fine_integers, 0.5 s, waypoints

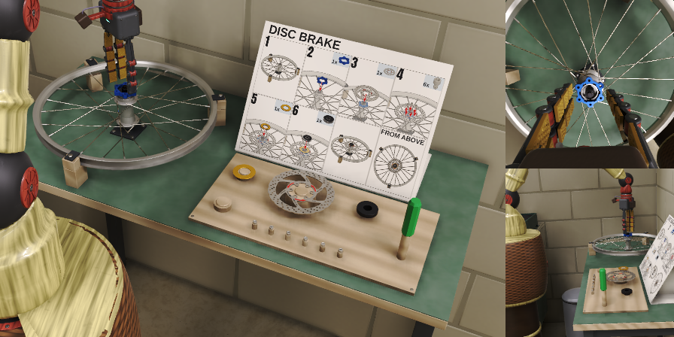R 683 -11 135, 0 0 -100, -75 -66 -1, 55. Base. Camera -619 -385 969, 78 4 -63, 9 -99 4
68310,-1082,13516,-28615,12853,-50,5485,0,0,0

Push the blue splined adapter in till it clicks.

68300,-1079,13468,-28618,12857,-58,3288,62,63,0
